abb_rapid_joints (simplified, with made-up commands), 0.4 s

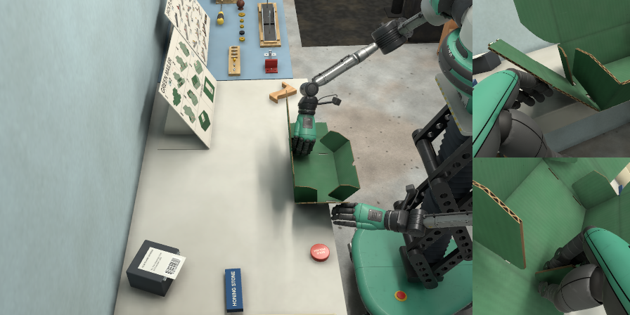R joints 32 29 -53 65 84 -53 -84, 461 -112 818, 14 2 -99, 1 100 2, 0, tips 16 38 124, 21 50 125, 4 51 124, -12 50 122, -27 49 109. L joints -16 45 -36 91 49 19 10, 353 185 819, 40 -49 -78, -88 4 -48, 83, tips 15 2 124, 21 -96 125, 4 -96 125, -12 -98 122, -28 -97 106. Torso joints 423. Base. Camera 661 1236 2085, 2 -72 -69, -100 0 -4
T_ROB_R: MoveAbsJ [32.5,28.9,-52.9,65.4,83.6,-52.6,-84.0], v10, fine, tool0;
T_ROB_R: g_MoveTo 0.0;
T_ROB_R: Set_thumb [15.8,37.8,124.1];
T_ROB_R: Set_index [21.3,50.4,125.1];
T_ROB_R: Set_middle [4.0,51.1,123.8];
T_ROB_R: Set_ring [-12.2,49.6,121.7];
T_ROB_R: Set_little [-27.3,49.0,109.5];
T_ROB_L: MoveAbsJ [-15.8,45.2,-35.6,91.4,48.5,18.6,10.0], v10, fine, tool0;
T_ROB_L: g_MoveTo 82.8;
T_ROB_L: Set_thumb [14.6,1.8,124.3];
T_ROB_L: Set_index [20.7,-95.8,125.5];
T_ROB_L: Set_middle [4.2,-96.2,125.2];
T_ROB_L: Set_ring [-12.2,-97.7,121.7];
T_ROB_L: Set_little [-27.8,-96.6,106.3];
Set_torso [423.4];
Set_base [0.0,0.0,0.0];

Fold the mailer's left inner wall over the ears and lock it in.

T_ROB_R: MoveAbsJ [31.8,28.1,-53.1,62.7,83.5,-51.7,-86.0], v40, fine, tool0;
T_ROB_R: Set_thumb [16.5,56.6,117.0];
T_ROB_R: Set_index [20.1,39.8,120.5];
T_ROB_R: Set_middle [4.1,49.4,123.0];
T_ROB_R: Set_ring [-12.1,47.3,120.2];
T_ROB_R: Set_little [-26.2,48.3,109.1];
T_ROB_L: MoveAbsJ [-15.6,44.6,-35.1,91.5,48.7,17.5,9.5], v10, fine, tool0;
T_ROB_L: g_MoveTo 85.0;
T_ROB_L: Set_thumb [14.8,3.6,123.8];
T_ROB_L: Set_index [20.7,-96.8,125.2];
T_ROB_L: Set_middle [4.1,-96.8,125.2];
T_ROB_L: Set_ring [-12.3,-97.5,121.7];
T_ROB_L: Set_little [-28.1,-98.2,106.1];
